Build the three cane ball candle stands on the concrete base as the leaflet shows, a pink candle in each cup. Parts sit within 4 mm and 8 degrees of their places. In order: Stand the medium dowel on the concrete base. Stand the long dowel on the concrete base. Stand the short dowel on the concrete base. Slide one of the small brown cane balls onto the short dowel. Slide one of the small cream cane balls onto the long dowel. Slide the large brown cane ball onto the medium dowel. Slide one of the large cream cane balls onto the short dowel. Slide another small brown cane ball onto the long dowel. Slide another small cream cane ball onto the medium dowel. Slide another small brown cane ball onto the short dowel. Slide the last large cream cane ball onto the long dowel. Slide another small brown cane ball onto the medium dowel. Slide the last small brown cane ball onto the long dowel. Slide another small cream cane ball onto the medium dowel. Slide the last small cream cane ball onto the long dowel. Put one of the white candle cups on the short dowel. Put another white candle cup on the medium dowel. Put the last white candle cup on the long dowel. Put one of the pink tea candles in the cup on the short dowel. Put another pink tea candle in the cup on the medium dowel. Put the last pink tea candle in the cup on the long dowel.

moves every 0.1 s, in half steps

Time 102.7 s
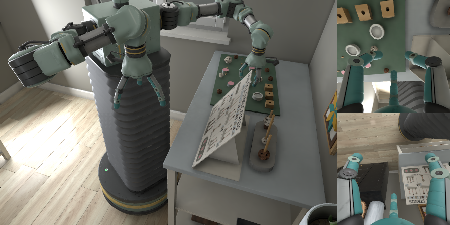C540 R476622413500600500581500558142t500418647i571541647m429541647e411583394 L600675521501600499516499401057t500537647i532482647m468482647e577606588

L406544584
L402550579
L401556571
L402560563
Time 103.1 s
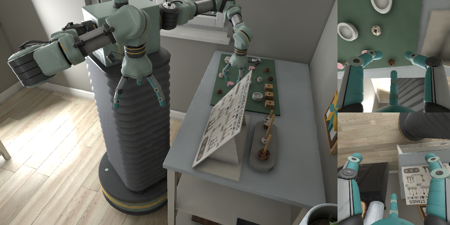C540 R476622413500600500581500558142t500418647i571541647m429541647e411583394 L584684535501600500517500401057t500537647i532482647m468482647e569604601

L413564548
L428562536
L454552522
L473538512
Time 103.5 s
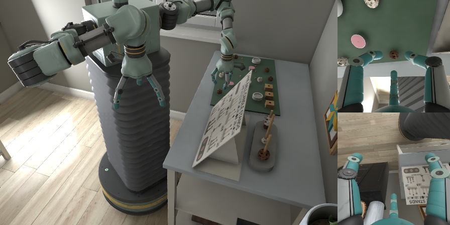C540 R476622413500600500581500558142t500418647i571541647m429541647e412583394 L571695542500600500517500401057t500537647i532482647m468482647e567603604

L488520505
hold
hold
hold
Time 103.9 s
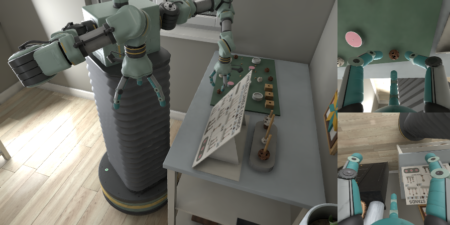C540 R476622413500600500581500558142t500418647i571541647m429541647e412583394 L570698542500600500517500401057t500537647i532482647m468482647e567604603

L498520500t500496500i496502500m504502500
L498542500t500495500m505502500
L498552500t500495500i496502500
L498542500t500495500i496502500m504502500
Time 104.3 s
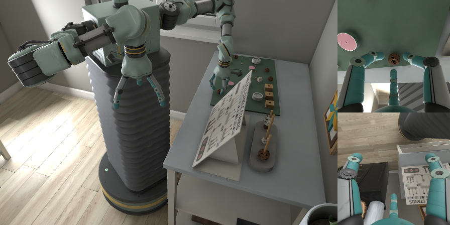C540 R476622413500600500581500558142t500418647i571541647m429541647e412583394 L570704542500600500517500401049t500532647i528484647m472484647e569605601

L498522500t500495500i496502500m504503500
Lt500495500i496502500m504503500
Lt500495500i496502500m504503500
L496498500t500495500i496503500m504502500
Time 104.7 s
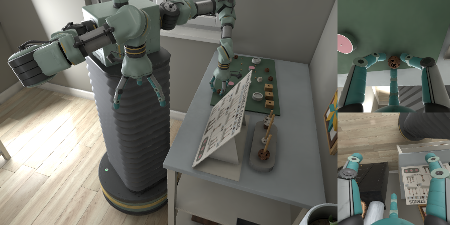C540 R476622413500600500581500558142t500418647i571541647m429541647e411583394 L570707542500600500517500401037t500525647i524486647m477487647e570606599

Lt500495500i496503500m505502500
Lt500495500i496503500m505502500
Lt500495500i496502500m504502500
Lt500495500i495502500m504503500
L498492502t500497498i496502498m504502498
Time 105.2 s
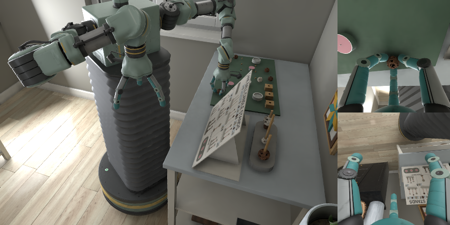C540 R476622413500600500581500558142t500418647i571541647m429541647e412583394 L570707542500600500517500401028t500520647i520489647m480488647e570607599

L498488502t500494497i491505496m509505496
L498476500t500490495i487508493m514508493
L498460500i486508493m514508493
L498430498e481488526
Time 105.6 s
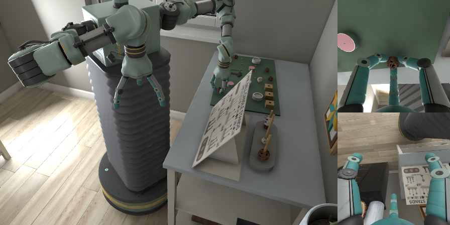C540 R476622413500600500581500558142t500418647i571541647m429541647e412583394 L570704542500600500516500401025t500519646i519490646m482489646e569605601

L499400494e475484536
L501378488e473488532
L502368478e482492520
L505368468
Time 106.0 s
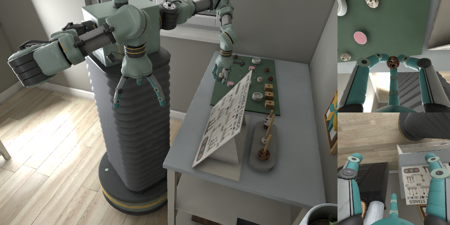C540 R476621413500600500581500558142t500418647i571541647m429541647e412582394 L570686540500600499517499401025t500519646i519490646m482489646e564603607

L508370457
L513374445
L514378433
L517386423
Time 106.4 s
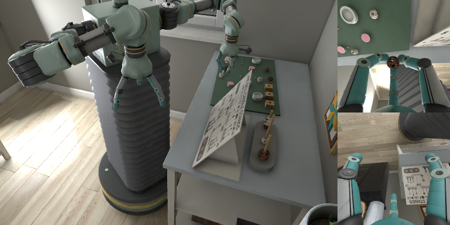C540 R476622413500600500581500558142t500418647i571541647m429541647e412583394 L572667533500600499517499401025t500519646i519490646m482489646e568603602

L522394414
L525402404
L527412398
L530422390
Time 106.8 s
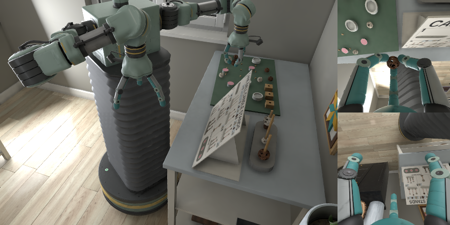C540 R476622413500600500581500558142t500418647i571541647m429541647e412582394 L577649518500600499517500401025t500519646i519490646m482489646e579603585

L533434385
L535446381e536470367
L537456377e528470370
L542466375
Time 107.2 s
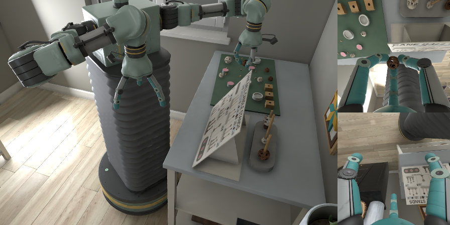C540 R476622413500600500581500558142t500418647i571541647m429541647e412582394 L584637496499600500517500401025t500519646i519490646m482489646e586599563

L542478375
L544492373
L544502373
L546514376
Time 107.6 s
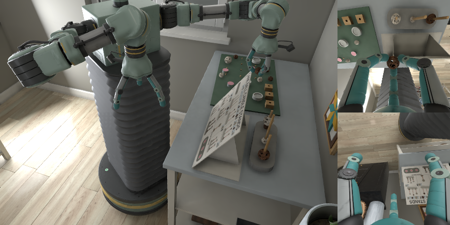C540 R476622413500600500581500558142t500418647i571541647m429541647e411582394 L592635474499600500517500401025t500519646i519490646m482489646e587595541

L545526378
L547540382
L544554390
L537564409i486506494
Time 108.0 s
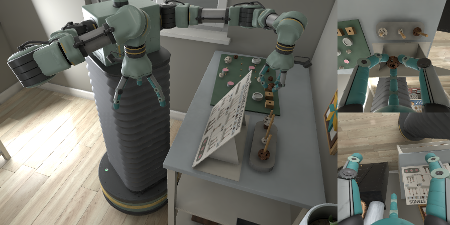C540 R476622413500600500581500558142t500418647i571541647m429541647e411582394 L601641453499600500517501401025t500519646i519490646m482489646e584596520

L529568430
L518560459
L508544481
L502524496
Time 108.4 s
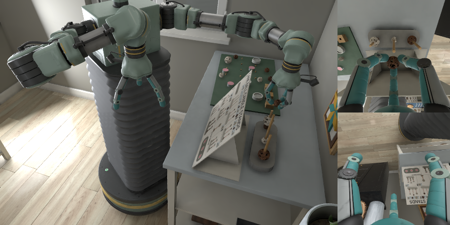C540 R476622413500600500581500558142t500418647i571541647m429541647e411582394 L605652443499600500517500401025t500519646i519490646m482489646e580601509

hold
hold
hold
hold
L496512502
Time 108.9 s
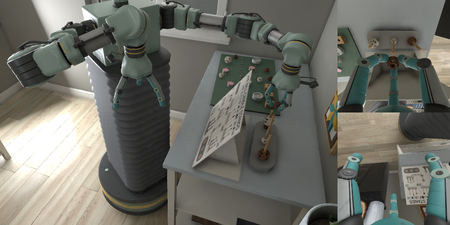C540 R476622413500600500581500558142t500418647i571541647m429541647e411582394 L605653443500600500517500401025t500519646i519490646m482489646e580602509

L494528501
L494540501
L496542502
L498540502e495534488
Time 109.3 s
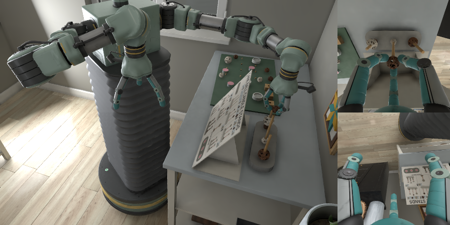C540 R476622413500600500581500558142t500418647i571541647m429541647e411582394 L605659443500600500517500401025t500519646i519490646m482489646e580606509

L498540502
L496554502
L496568502
L498584502
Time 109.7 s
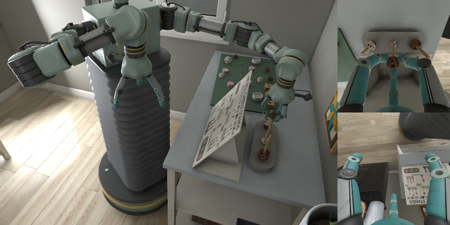C540 R476622413500600500581500558142t500418647i571541647m429541647e411582394 L605669443500600500517500401025t500519646i519489646m482490646e580612509

L498588502
L498582502
L498568500
L498548500
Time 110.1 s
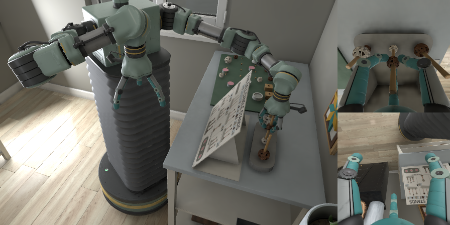C540 R476622413500600500581500558142t500418647i571541647m429541647e411582394 L605684443500600500517500401025t500519646i519489646m482490646e578620508

L498530502
L498514504
hold
hold
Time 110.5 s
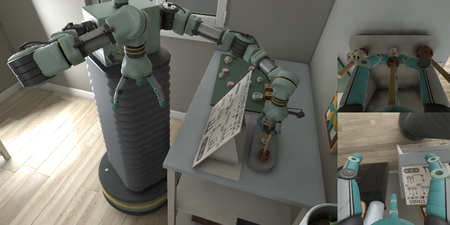C540 R476622413500600500581500558142t500418647i571541647m429541647e411582394 L605688443500600500517500401025t500519646i519489646m482490646e577623508

L498496502
hold
Lt500493497i490505496m510505496
Lt500498499i496502499m503502499
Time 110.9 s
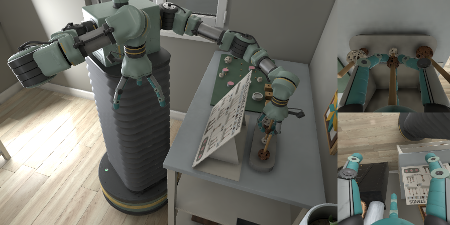C540 R476622413500600500581500558142t500418647i571541647m429541647e411582394 L605688443500600500517500401025t500519646i519489646m482489646e577623508

L498494502t500501500i501500500m499500500
Lt500502500i502499500m498499500
L498492502t500503500i503498500m498498500
Lt500504500i503498500m497498500
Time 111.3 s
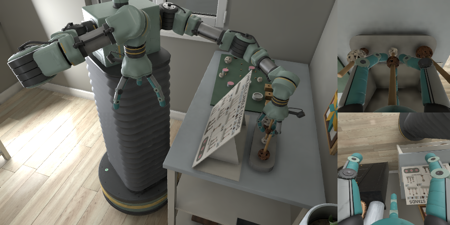C540 R476622413500600500581500558142t500418647i571541647m429541647e411582394 L605688442500600500517500401031t500522646i522488647m479488647e577623508

L496490502t500513500i510494500m490494500
L496480502t500513500m490494500
L498462502
L498430504m496498500
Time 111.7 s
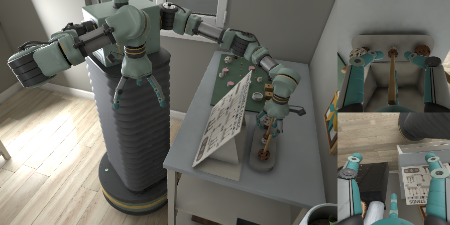C540 R476622413500600500581500558142t500418647i571541647m429541647e411582394 L605684442500600500517500401054t500535646i531483647m470482647e578621508

L498402504t500502500m498499500
L498384504t500501500i501499500
L499382508
L508400527e509450511
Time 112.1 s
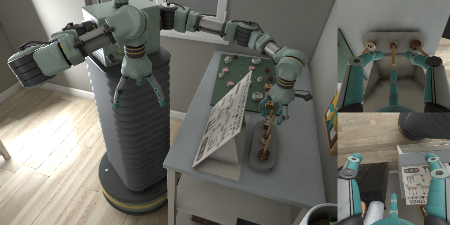C540 R476622413500600500581500558142t500418647i571541647m429541647e411582394 L605665443500600499517499401056t500536646i532482647m469482647e580611510

L517424554
L528458587
L534484612
L532506628
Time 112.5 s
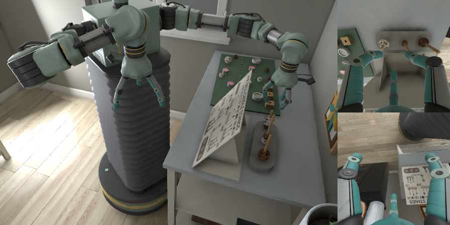C540 R476622413500600500581500558142t500418647i571541647m429541647e411582394 L610658458500600499517499401057t500537646i532482647m469482647e584606522

L526520633
L520530632
L512534632
L506538629
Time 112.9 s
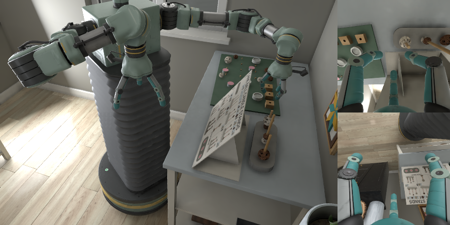C540 R476622413500600500581500558142t500418647i571541647m429541647e411582394 L614663478500600499517499401057t500537646i532482647m469482647e587609544

L502542629
L496544628
L492546628
L488548625
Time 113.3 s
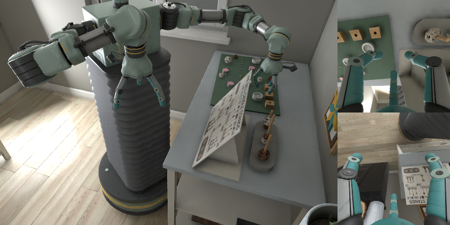C540 R476622413500600500581500558142t500418647i571541647m429541647e411582394 L614672503500600500517499401057t500537646i532482647m469482647e585611565

L484552625
L479554623
L473556622
L469560618
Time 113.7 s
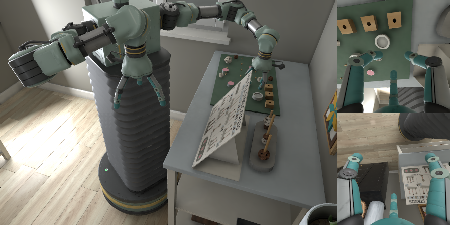C540 R476622413500600500581500558142t500418647i571541647m429541647e411583394 L610682524500600500516500401057t500537646i532482647m469482647e579610584

L468564611
L469566596
L473564576
L479554548
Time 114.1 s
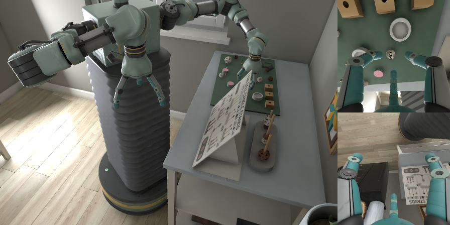C540 R476622413500600500581500558142t500418647i571541647m429541647e411583394 L606694540500600500517500401057t500536646i532482647m469482647e573606595

L488540525
L493520509
L496508504
hold
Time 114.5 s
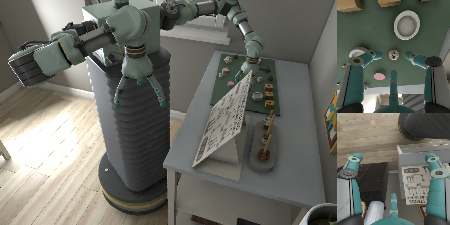C540 R476622413500600500581500558142t500418647i571541647m429541647e411583394 L605698542500600500517500401057t500536646i532482647m469482647e573606596

hold
L498496500
hold
hold
L500496498
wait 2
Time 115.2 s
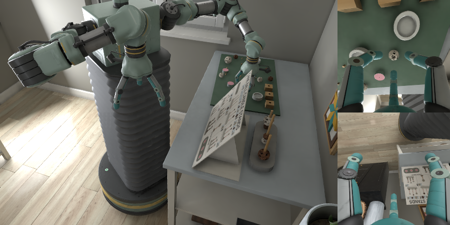C540 R476622413500600500581500558142t500418647i571541647m429541647e411583394 L605698542500600500516500401057t500536646i532482647m469482647e573606595

hold
L498520500t500496500i496502500m504502500
L496542500t500495500m505503500
L496552500i495503500
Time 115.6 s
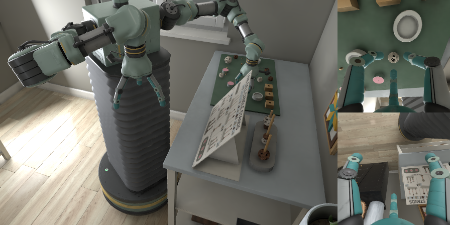C540 R476622413500600500581500558142t500418647i571541647m429541647e411583394 L605703541500600500517500401049t500533646i529483647m472484647e574607594

L496542502t500495500i495503500m505503500
L498522502t500495500i496503500m505503500
L498508502t500495500i495503500m505503500
Lt500495500i495503500m505503500
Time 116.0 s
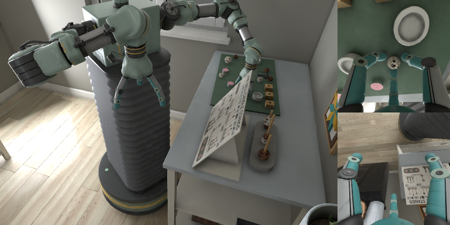C540 R476622413500600500581500558142t500418647i571541647m429541647e411583394 L605707541500600500517500401037t500527646i524487647m477487647e575610593

Lt500495500i495502500m505503500
Lt500495500i495502500m505503500
Lt500495500i495503500m505503500
Lt500495500i495503500m505503500
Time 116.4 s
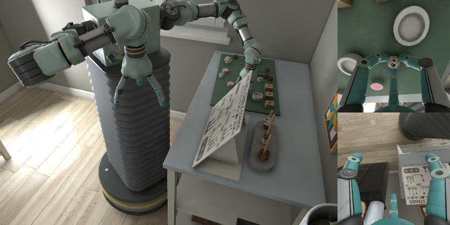C540 R476622413500600500581500558142t500418647i571541647m429541647e411583394 L605707541500600500517500401028t500522647i519488647m481489647e575610592

L496496500t500498499i496502498m504503498
L496492500t500494497i491505495m509506495
L498486500t500490495i487508492m514508492
L498474500t500489495i487508493
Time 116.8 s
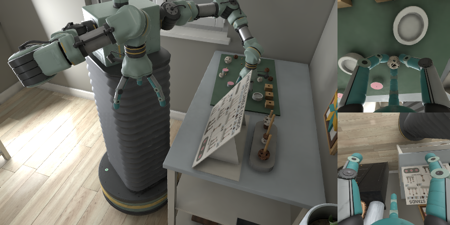C540 R476622413500600500581500558142t500418647i571541647m429541647e411583394 L605706541500600500517500401025t500521646i518490646m483491647e575609593

L498458498m514507493
L501432486502498500500
L505410466502494500500
L512404433500488500500
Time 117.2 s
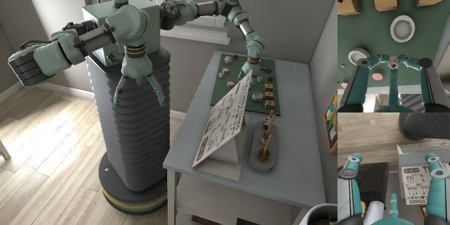C540 R476622413500600500581500558142t500418647i571541647m429541647e411583394 L606695538500600500518500402025t500521646i518490646m483490646e574607594

L517410407500484500500
L520420387500480500500
L523426380500478500500
L524432376500478500500
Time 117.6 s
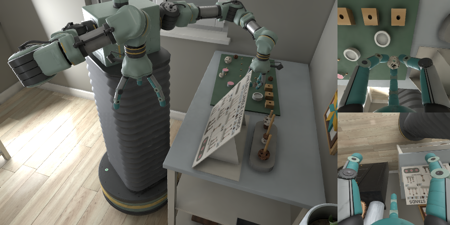C540 R476622413500600500581500558142t500418647i571541647m429541647e411583394 L610682519500600500530500405025t500521646i518490646m483490646e579611584

L524434376500480500500e541514383
L524434376500482498500
L524432376500482498500
L523432378500484498500
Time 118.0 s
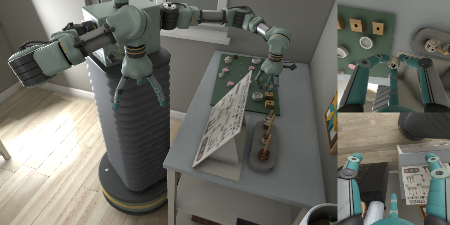C540 R476622413500600500581500558142t500418647i571541647m429541647e411583394 L615671497500600500541500409025t500521646i518490646m483490646e585612565

L523432378500484500500
L523432378500488500500
L521432379500490498500
L518436389500492498500
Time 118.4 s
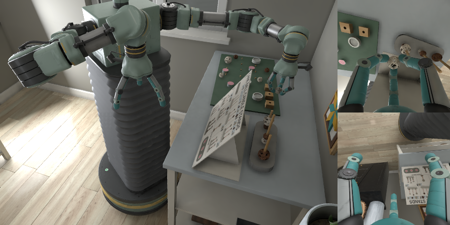C540 R476622413500600500581500558142t500418647i571541647m429541647e411582394 L620660476499600500547500412025t500521646i518490646m483490646e587608542

L515442405
L513454429
L506468452
L502482476
